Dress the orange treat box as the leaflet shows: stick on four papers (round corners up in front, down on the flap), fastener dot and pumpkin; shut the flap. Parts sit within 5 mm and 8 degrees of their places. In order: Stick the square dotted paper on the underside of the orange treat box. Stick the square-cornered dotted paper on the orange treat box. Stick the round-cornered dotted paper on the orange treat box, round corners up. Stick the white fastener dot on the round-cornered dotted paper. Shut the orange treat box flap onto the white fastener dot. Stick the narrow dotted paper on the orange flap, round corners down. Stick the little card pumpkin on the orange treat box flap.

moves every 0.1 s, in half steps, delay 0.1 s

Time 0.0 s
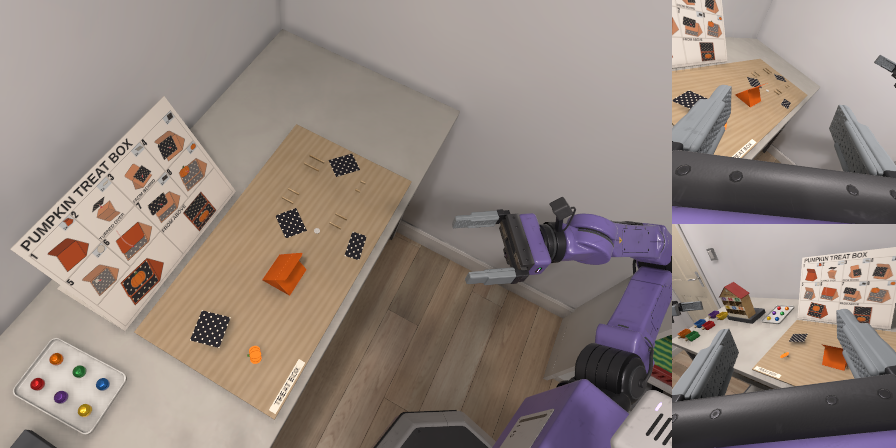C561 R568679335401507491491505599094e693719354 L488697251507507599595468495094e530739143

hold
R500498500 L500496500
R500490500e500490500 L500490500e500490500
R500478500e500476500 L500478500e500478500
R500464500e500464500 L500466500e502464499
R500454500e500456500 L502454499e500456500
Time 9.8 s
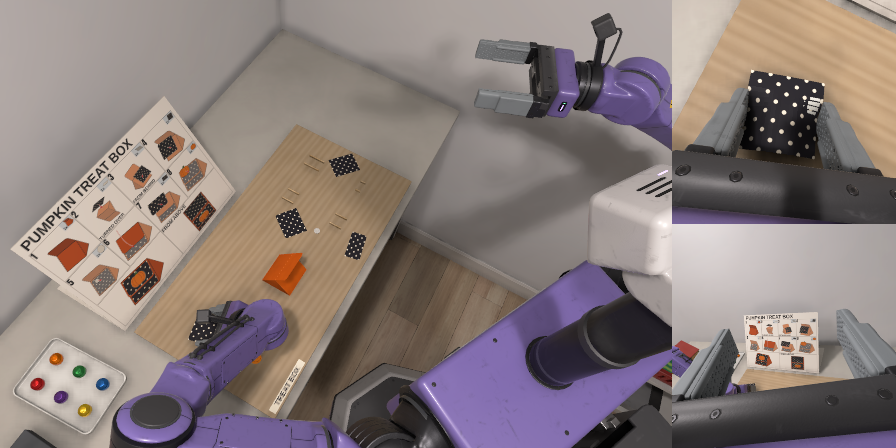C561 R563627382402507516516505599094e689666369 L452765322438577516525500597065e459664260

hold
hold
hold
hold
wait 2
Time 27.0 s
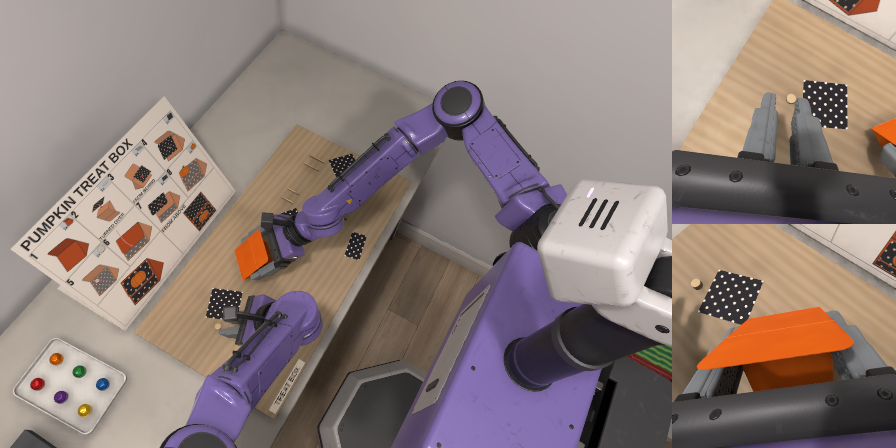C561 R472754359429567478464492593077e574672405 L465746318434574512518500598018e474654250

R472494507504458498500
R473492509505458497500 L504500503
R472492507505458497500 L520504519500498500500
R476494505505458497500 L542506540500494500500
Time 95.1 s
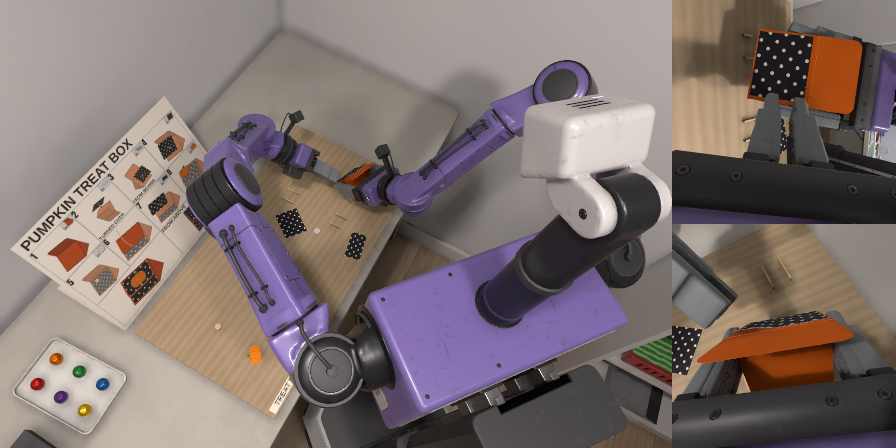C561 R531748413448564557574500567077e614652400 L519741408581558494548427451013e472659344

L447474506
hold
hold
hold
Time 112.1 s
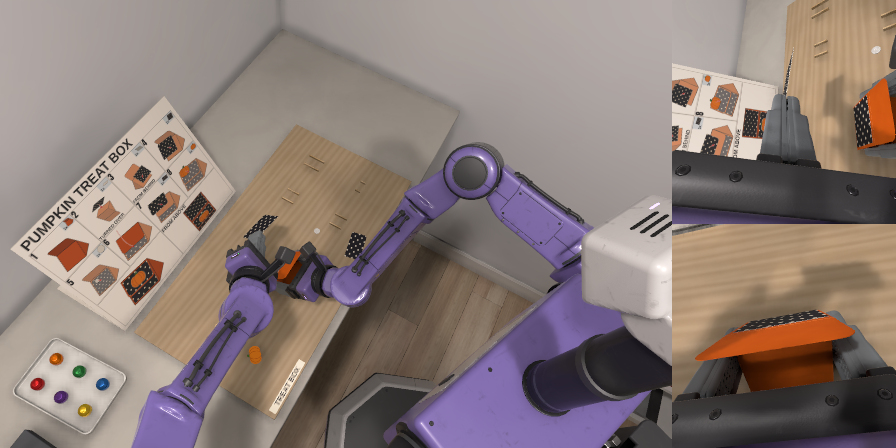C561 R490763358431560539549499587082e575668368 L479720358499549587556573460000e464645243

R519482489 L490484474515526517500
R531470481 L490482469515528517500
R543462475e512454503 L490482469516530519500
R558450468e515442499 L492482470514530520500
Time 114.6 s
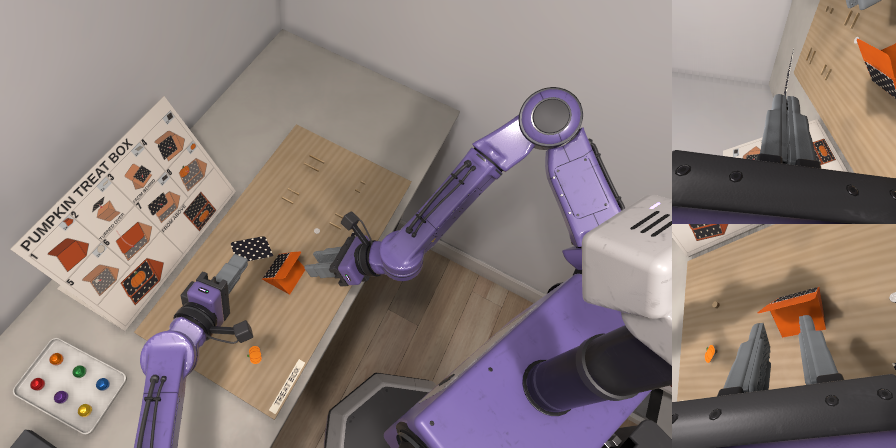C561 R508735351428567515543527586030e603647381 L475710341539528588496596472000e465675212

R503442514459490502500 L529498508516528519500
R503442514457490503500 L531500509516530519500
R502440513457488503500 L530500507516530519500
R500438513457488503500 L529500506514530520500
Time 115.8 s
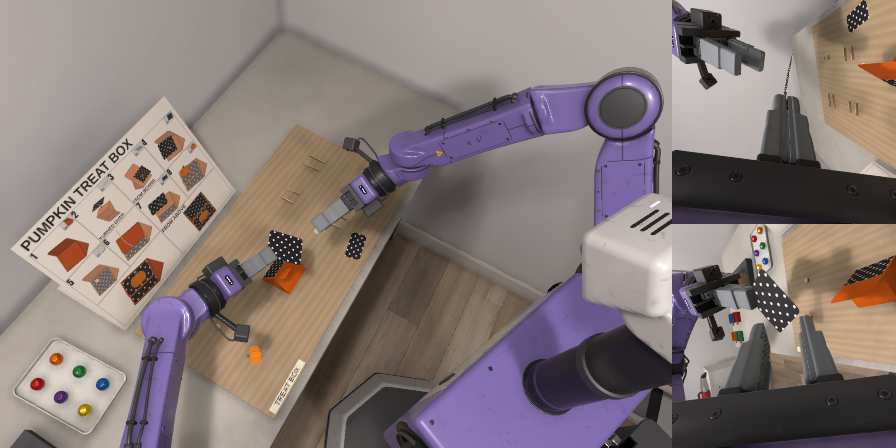C561 R509706358426554459527579555030e613623368 L488711344568526569461592505000e460677225

hold
R501500502499500503500
R499504503495498507500
R496510502487494515500
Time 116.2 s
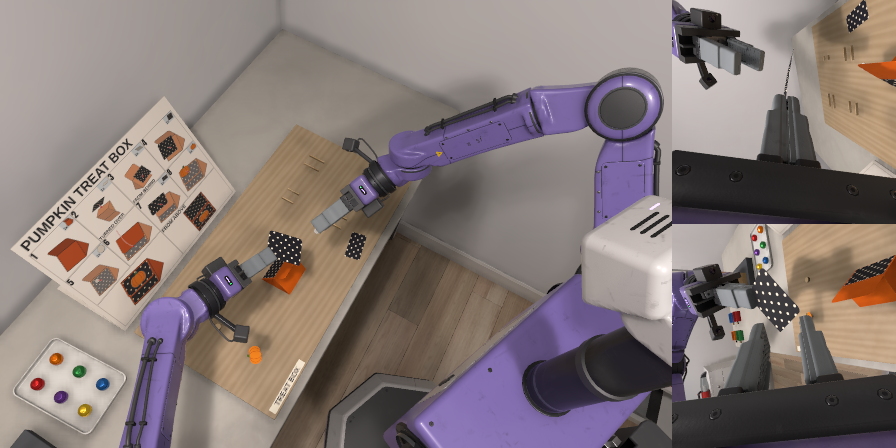C561 R509706358426554459527579555030e614624368 L488710344568526569461592505000e460677225

R495514503480490523500
R494518505476488527500
R495518507475488530500
R497520508474488533500
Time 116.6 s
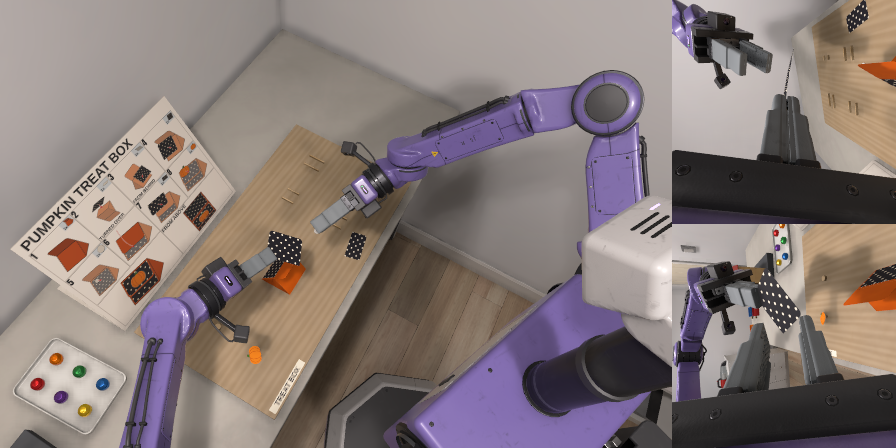C561 R508709358423539450514587547030e616634378 L488710344568526569461592505000e460677225

R498520505474488533500
R498520505474486533500
R498518505473486531500
R499518507473486531500
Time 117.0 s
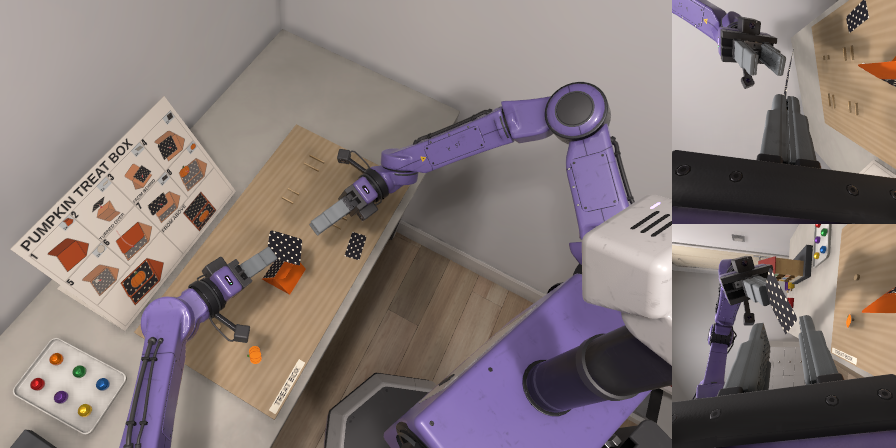C561 R508712359422513438491594532030e615652387 L488710344568526569461592504000e460677225

R499518507473488531500
R499520507473488531500
R492518502476490527500
R485514492479490526500
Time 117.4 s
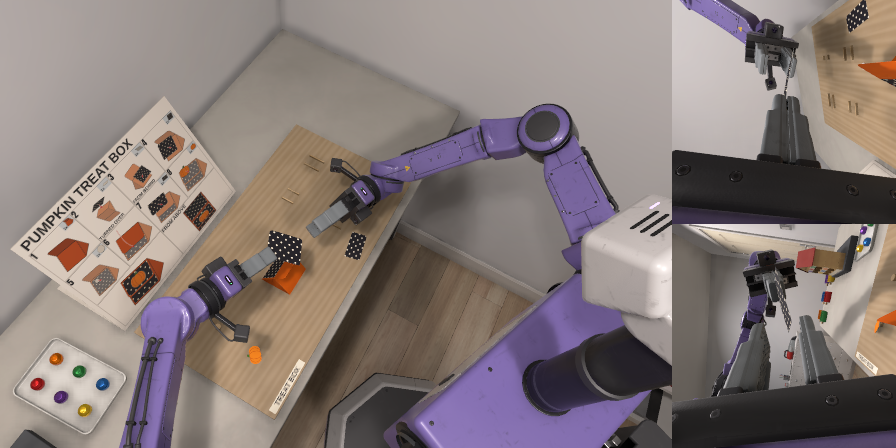C561 R507716361428487432470595513030e611670389 L488710344568526569461592504000e460677225

R473504477486494518500
R466496467493496508500
R466490467
R473490473
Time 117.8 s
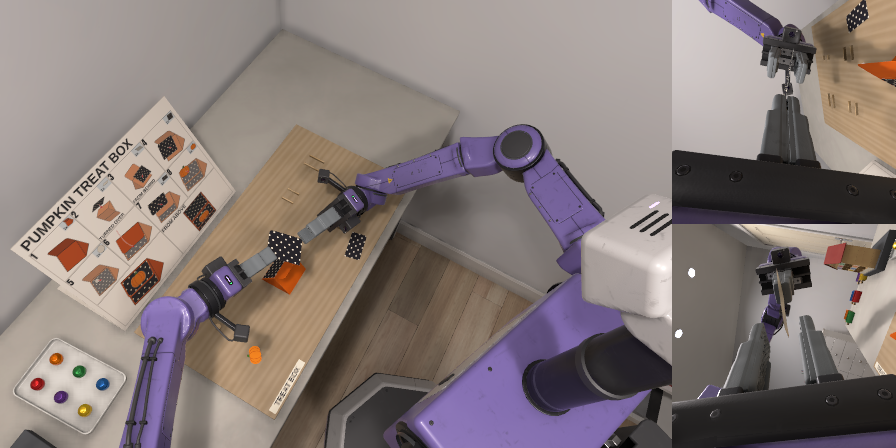C561 R503717357434471430459591502030e605681387 L488711344568526569461592504000e460677225

R486494485
R495498494
hold
R500500500500500500470
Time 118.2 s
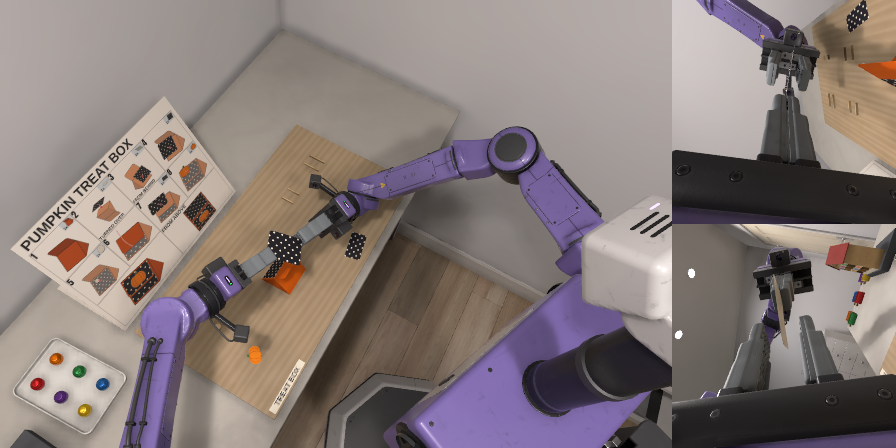C561 R499716354434471430459591501030e602681386 L488710344568526569461592505000e460677225

hold
hold
hold
hold
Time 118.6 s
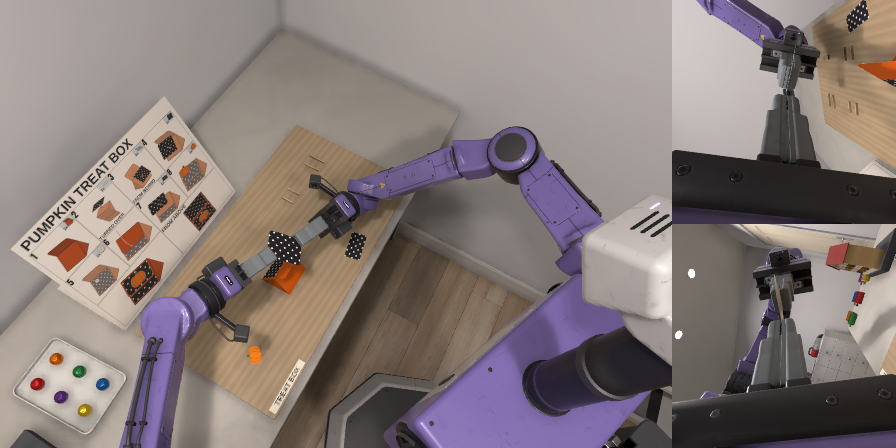C561 R499716354434471430459591501000e602681386 L488710344568526569461592505000e460677225

hold
hold
hold
L500500500500500500520
hold
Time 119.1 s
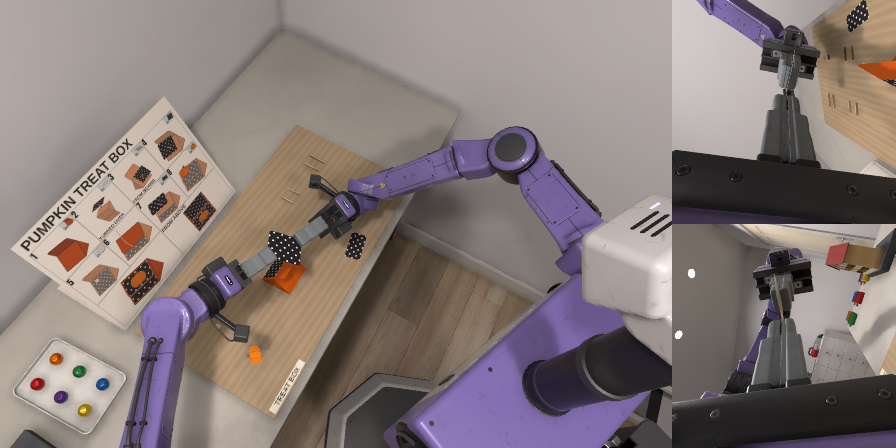C561 R499716354434471430459591501000e602681386 L488710344568526569461592505000e460677225

hold
hold
L497498495
L489494486
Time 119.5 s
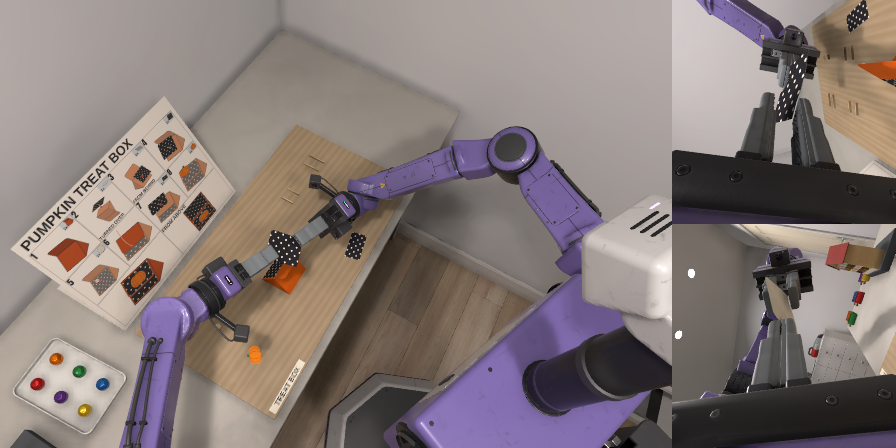C561 R499716354434471430459591501000e602681386 L488711344568526569461592505020e460677225

L476490474
L465486466
L465486464
L469488468
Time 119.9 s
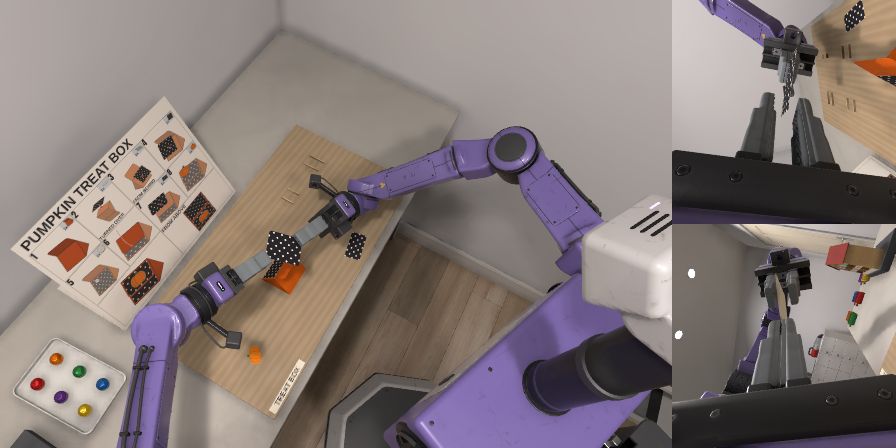C561 R499716354434471430459591501000e602681386 L484709340568526569461592504020e461676222

L479492479
L488496490
hold
hold
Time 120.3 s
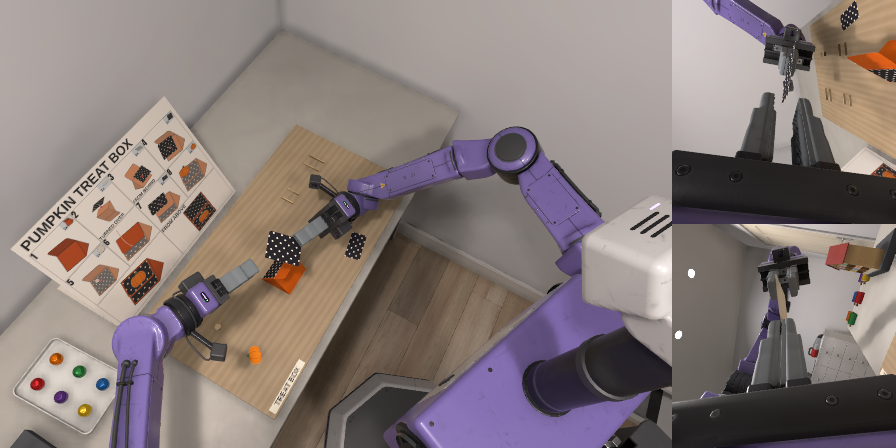C561 R499716354434471430459591502000e602681386 L480707336568526569461592505020e462676218

hold
R504504498509498505500 L504502503503508505540
R509508496519496506500 L505506506507516510540
R511514495529494510500 L508508512512526516540
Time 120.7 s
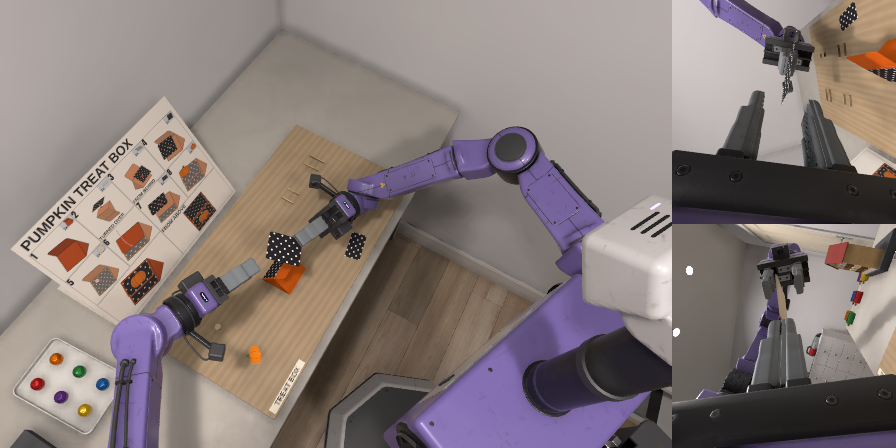C561 R500717353435473429457590504000e602681386 L480708336569526567459591507053e462676219

R513518494535492512500 L507512514514530520534
R514520493537490513500 L507512514515532522500
R514520493539490512500 L507514514513534522500
R514518493540490514500 L508514512513534522500
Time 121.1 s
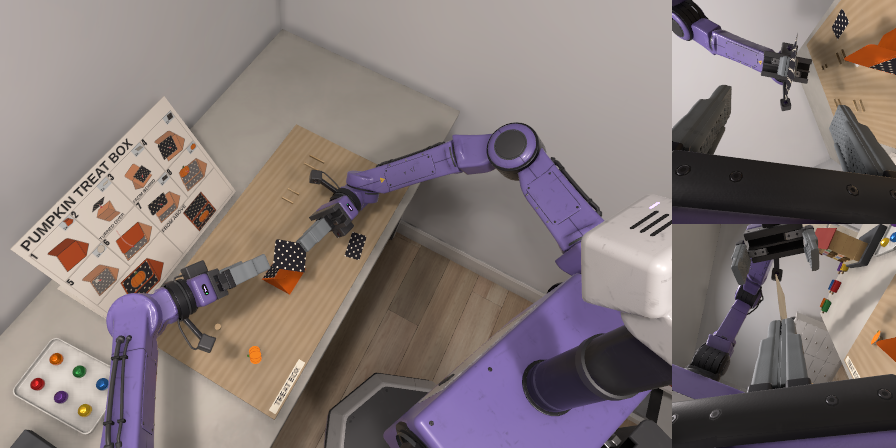C561 R502720352441485421450584521000e601678386 L481710338578530555451584524094e460676227

R515520495540490514500 L508514512513534522500
R515520495540490514500 L506512513515532522500
R515522495540490514500 L507512514515532522500
R515520495540490514500 L506514513515534522500
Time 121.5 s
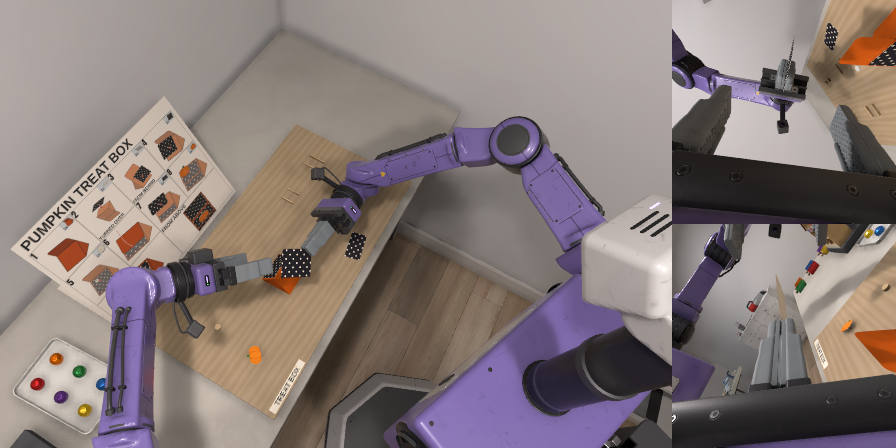C561 R505724351447501415441571538000e600673386 L482712341584537540447573542094e458675238

R515520495539490512500 L506514513515534522500
R513520496539490512500 L504514513515534522500e505502551
R514522497541490511500 L504514513513532522500e506504548
R514520497542490513500 L504514513513532522500
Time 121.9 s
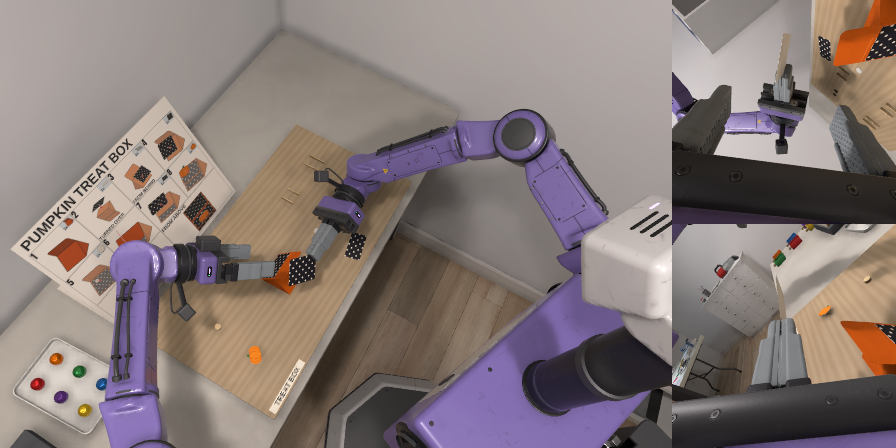C561 R508728350451519415432554551000e600667385 L483715343585546525449561561094e459675248

R514520497540490514500 L504514513513532522500
R513520498540490514500 L504514513515534522500
R513522500539490512500e497458488 L503516514515534522500
R513520500539490512500 L502516513515534522500
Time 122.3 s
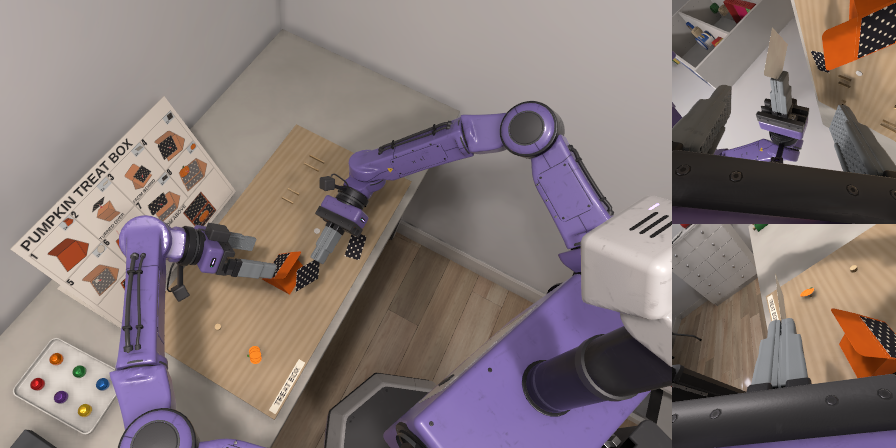C561 R510732350454537419425532558000e600660384 L484718346582556512457547577094e460675258

R513520498539490512500 L502514513515532522500
R513520498540490514500 L502514513516532523500
R513520500540490514500 L501514515516532523500
R513518500540490514500 L501514515513534522500
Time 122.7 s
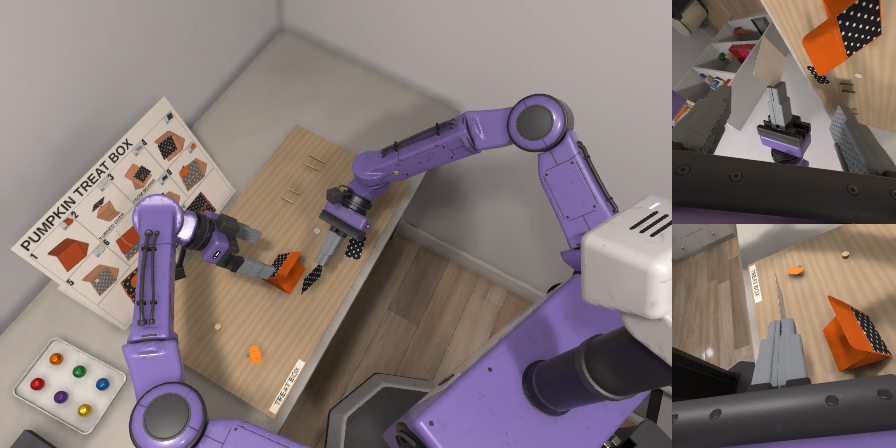C561 R513736350455553428419510558000e600652382 L484721348574567501469534589094e462674266

R512518501539492512500 L501514515513534522500
R512520501539492512500 L501514515513534522500
R512518501539490512500 L499514516515532522500
R510514502535492512500 L499514516515532522500e512504525
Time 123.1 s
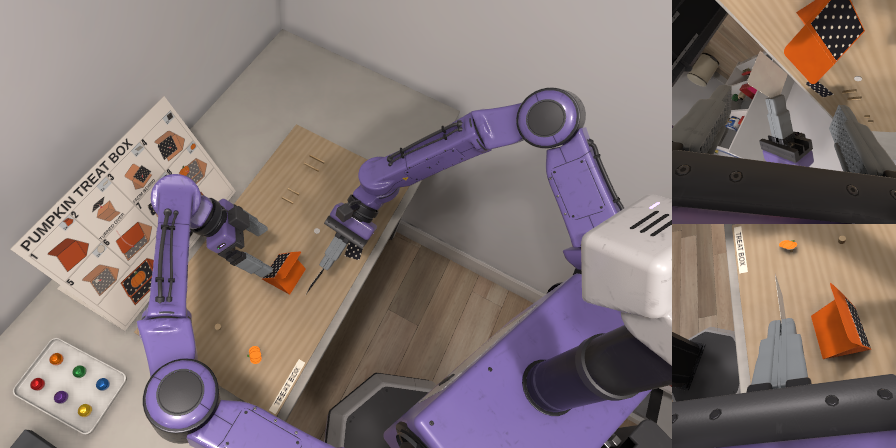C561 R515740350453566441416489553000e601646380 L484723351563577492486522597094e465673273

R507512501529494508500 L500514518516532523500
R504508500516496506500 L500514518516534523500
L498514519515534522500
L498514519515534522500
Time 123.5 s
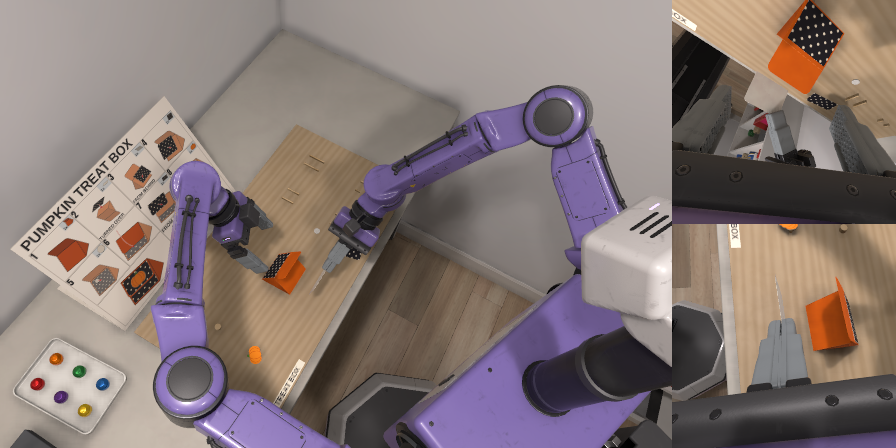C561 R516742351452572450415476547000e601642378 L483726354549587488505511599094e468673278

L498514519515532522500
L498512519515532522500
L498512519515532522500
L498512519516534523500
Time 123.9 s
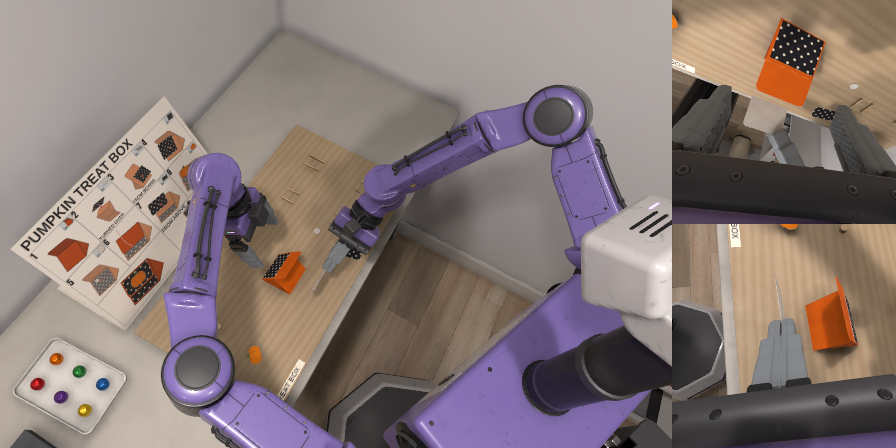C561 R516742351452572450415476547000e601642378 L483729358533593487525504597094e470672281

L500514518515534522500
Re500498500 L501524515513528518500e503514505
L503538512510522515500e500522504
Re500500500 L506552504507512510500e500528500
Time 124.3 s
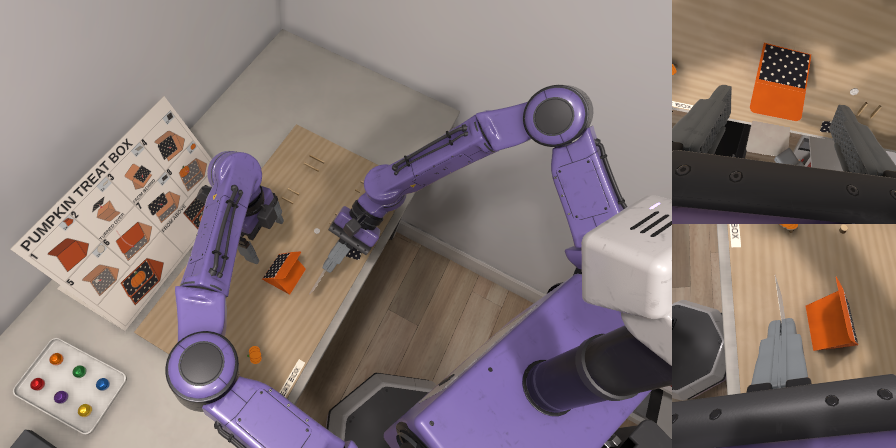C561 R516742351452572450415476547000e601642378 L483732361518598491545500590094e471673283

L508556498e498528496
L505540497
L502518499500500500500
hold
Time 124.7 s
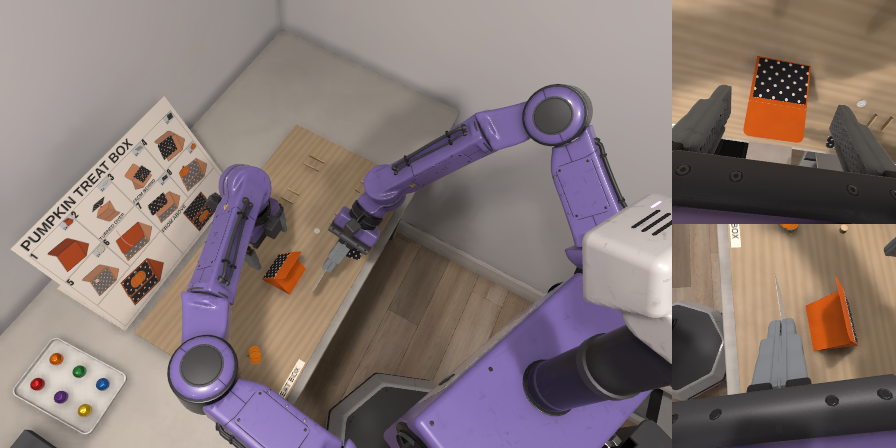C561 R516742351452572450415476547000e601642378 L484741361515599492548500588094e471678282

hold
R487512506
R475524512502500499500
R465532515
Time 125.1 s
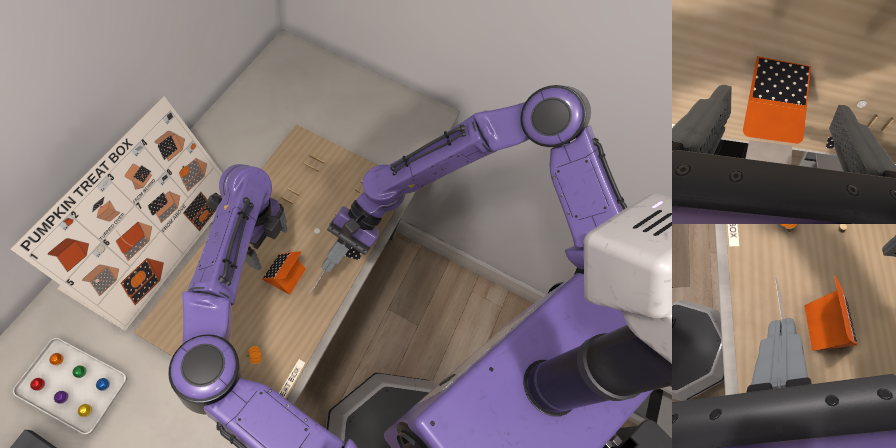C561 R515743351452572450415476547000e601643378 L484741361515599492548500588094e471678283

R463534516 L500500500
R464534518503500505500
R469534518505500511500
R472526516511500522500
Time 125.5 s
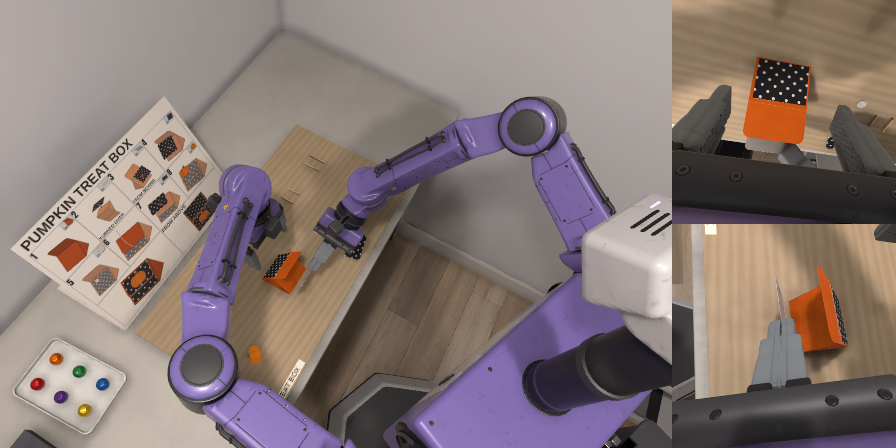C561 R508750354451572450415474546000e594649378 L484741361515599492548500588094e471678283

R476520514516502528500
R481512511518502531500
R485506510518500531500
R488504508518500531500
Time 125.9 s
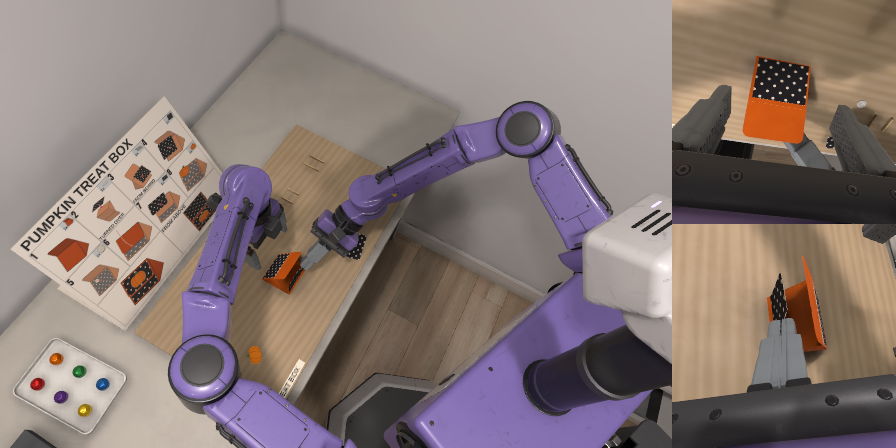C561 R503753357439567457421456543000e597658382 L484741361515599492548500588094e471678283

R490504507516500528500
R494504505511502517500
hold
R500500500501500502500
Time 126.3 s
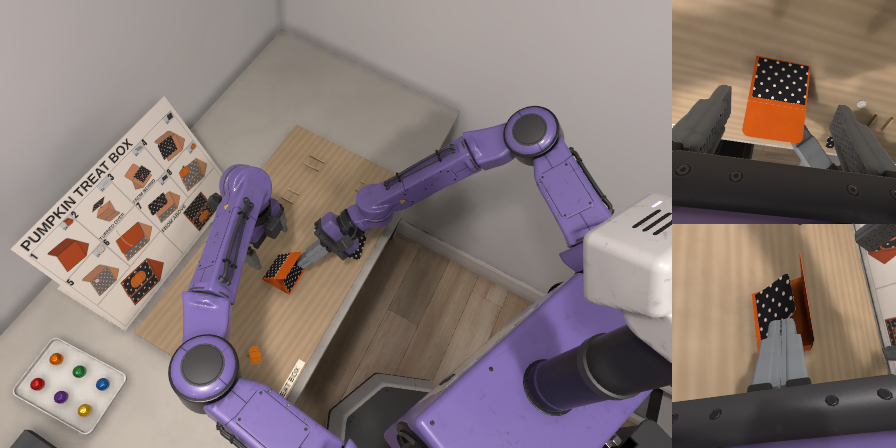C561 R502754358430560463429441538000e605667387 L484741362515599492548500588094e471678283

hold
hold
R502498499502504499500 L503520496
R504500498504508500500 L506544495
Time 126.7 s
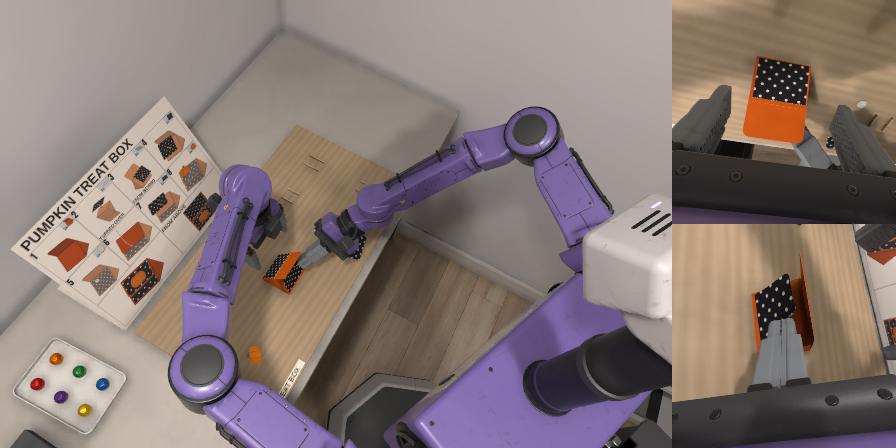C561 R502754358429560463429441538000e605668387 L484741361515599492548500588094e471678283

R501504497508506507500 L510566488
R497508499510502515500 L512576488
R495508503509500514500 L511576490e503540496
R495506507 L511568495e505540497
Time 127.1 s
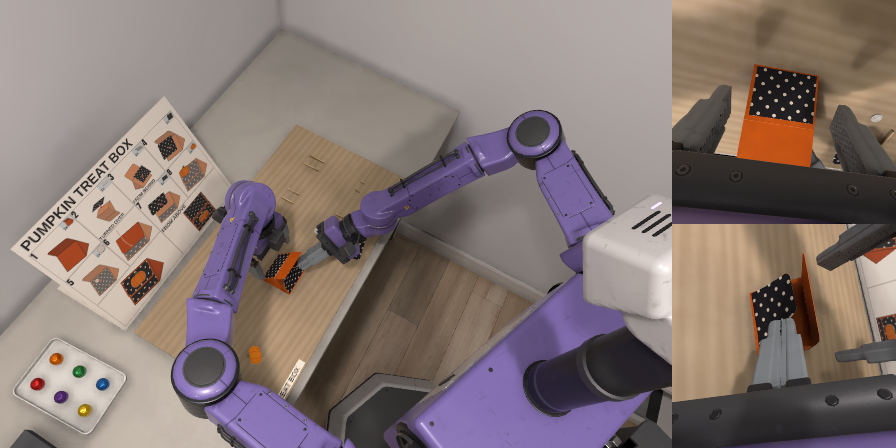C561 R502755357425558468434435537000e608672388 L486754359515598492548500588094e471682282

R492504506 L509556496
R491504504 L506542495
R490508503 L505526496
R489508505
